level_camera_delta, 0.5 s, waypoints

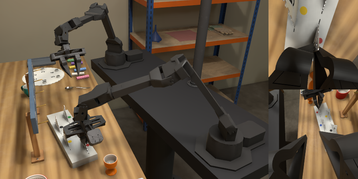R -253 507 1039, 32 77 -56, -87 0 -50, 30. L -183 683 802, -8 99 15, 86 0 51, 0. Camera 740, 0 49 87, 100 -1 0

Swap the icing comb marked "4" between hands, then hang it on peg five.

R500500500 L499431504501499502500
